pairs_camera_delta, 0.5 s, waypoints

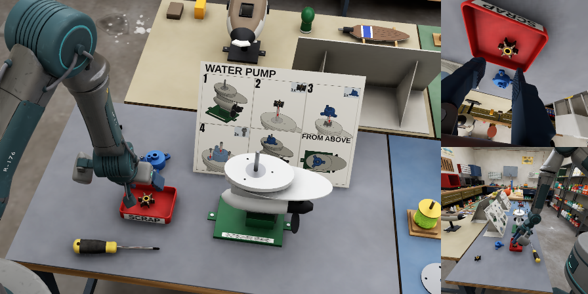R -213 87 1443, 4 25 97, -99 -9 6, 52. Base. Camera 1192, 3 -68 -73

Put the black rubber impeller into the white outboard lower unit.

position x=-71 y=-127 z=+106 rotation rx=-21.4 ry=+4.1 rz=+0.3 grip=+4 | base forward=+0 left=+0 turn_left=+0.0
